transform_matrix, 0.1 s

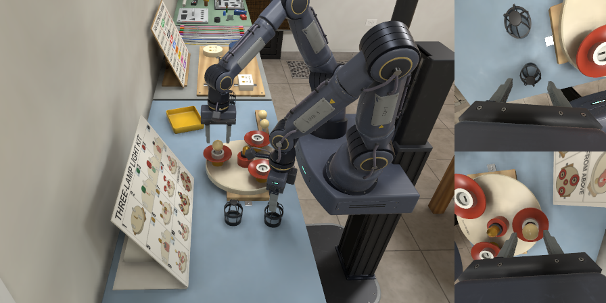R 465 -20 143, 0 0 -100, 100 -3 0, 54. L 303 222 103, 0 0 -100, -38 -92 0, 74. Base. Camera 504 967 854, -6 -79 -61, -100 5 2
right matrix: 0.029 1.000 0.004 0.465 1.000 -0.029 -0.005 -0.020 -0.005 0.004 -1.000 0.143; gripper: 0.054
left matrix: 0.924 -0.382 0.000 0.303 -0.382 -0.924 -0.001 0.222 0.000 0.001 -1.000 0.103; gripper: 0.074
base: 0.000 0.000 0.000

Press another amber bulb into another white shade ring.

right matrix: 0.028 1.000 0.004 0.449 1.000 -0.028 -0.005 -0.038 -0.005 0.004 -1.000 0.177
left matrix: 0.924 -0.382 0.000 0.303 -0.382 -0.924 -0.001 0.222 0.000 0.001 -1.000 0.104
